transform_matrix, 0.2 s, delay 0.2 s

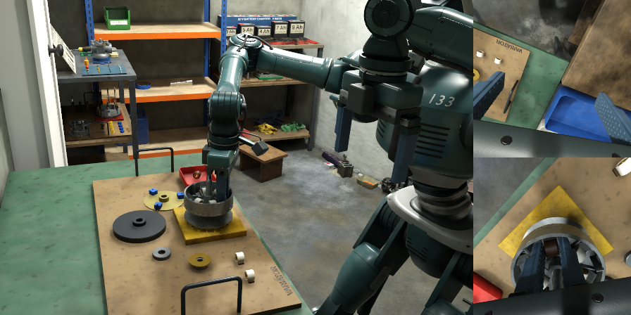R 458 -191 97, 0 0 -100, 65 76 0, 19. L 402 166 324, 1 0 -100, 0 100 0, 110. Base. Camera 884 618 599, -45 -79 -41, -88 48 4
right matrix: -0.764 0.646 0.001 0.458 0.646 0.764 -0.001 -0.191 -0.001 0.000 -1.000 0.097; gripper: 0.019
left matrix: -1.000 -0.002 0.007 0.402 -0.002 1.000 0.004 0.166 -0.007 0.004 -1.000 0.324; gripper: 0.110
base: 0.000 0.000 0.000

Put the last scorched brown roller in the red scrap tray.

right matrix: -0.763 0.646 0.002 0.458 0.646 0.763 -0.001 -0.191 -0.002 0.001 -1.000 0.095
left matrix: -1.000 -0.002 0.008 0.402 -0.002 1.000 0.004 0.166 -0.008 0.004 -1.000 0.325
